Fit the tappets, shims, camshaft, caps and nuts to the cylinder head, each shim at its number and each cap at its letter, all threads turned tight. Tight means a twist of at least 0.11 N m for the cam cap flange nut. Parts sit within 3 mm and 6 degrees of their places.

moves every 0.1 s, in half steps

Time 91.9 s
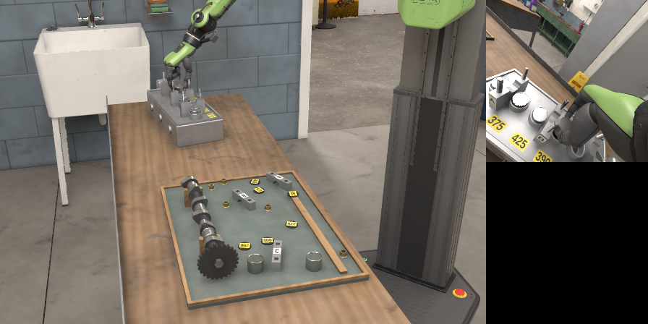C526 R444643697500600500411500454015t515526624i515568625m506544563r490543556e519547718

hold
hold
R500502500t501517495i503485496m500501499r500501499
hold
R500504500
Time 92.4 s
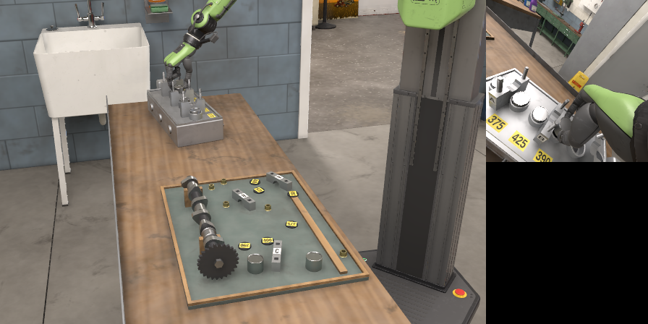C526 R444644698500600500411500454015t515526624i515568625m506545563r490543556e519548718

R501506498
R501508498
R500508500
R500508500
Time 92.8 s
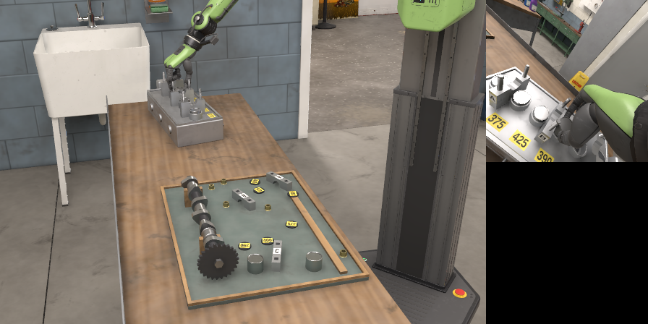C526 R444645698500600500411500454015t515527624i516568625m506545562r490544555e519549718

R500508500
R501510498
R500510500
R500508500
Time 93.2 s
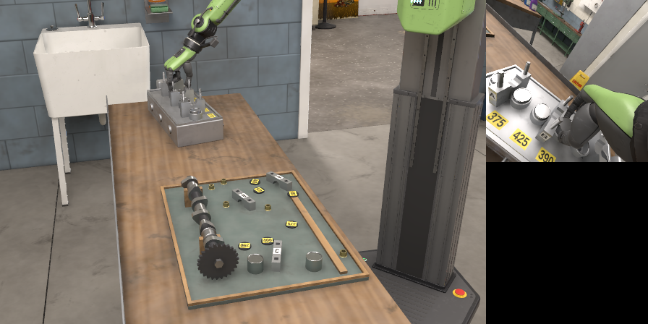C526 R444647697500600500411500454016t514527624i516568625m506545562r490544555e519551718

R500506500t503517495
R501504498
R501504498
R501504498
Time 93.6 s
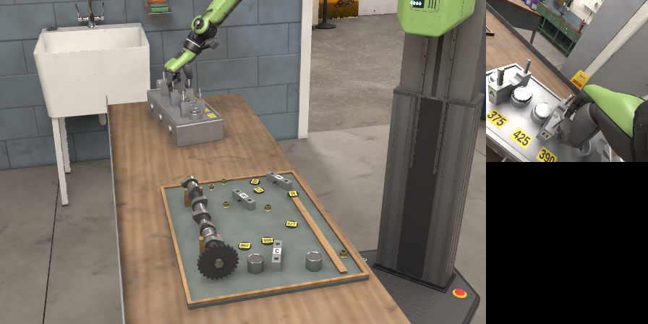C526 R444649698500600500411500454015t515527624i516568625m506545562r490544555e519552718

hold
hold
hold
Rt501508498i500492498
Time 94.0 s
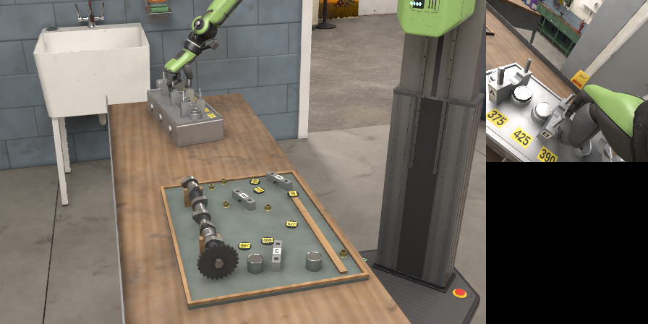C526 R444649698500600500411500454015t515527624i516568625m506545562r490544555e519553719

Rt500499500i500499500
Rt500498500i500501500
Rt500498500i501503500
Rt500497500i500504500
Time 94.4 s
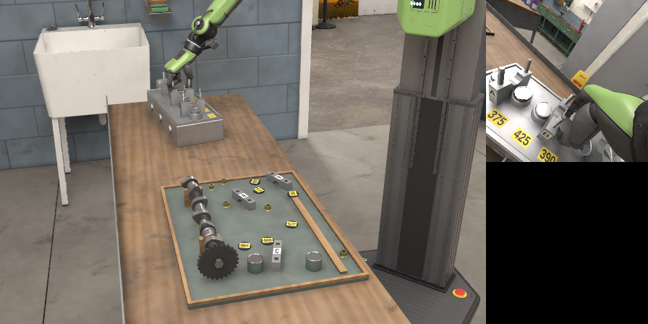C526 R445649697500600500411500454019t515524624i516570626m506545562r490544555e519553718

Rt500497500i500504500
Rt500497500i500502500m500499503r500499503
Rt500497500m500498507r500497506
Ri499500500m500499508r500497507
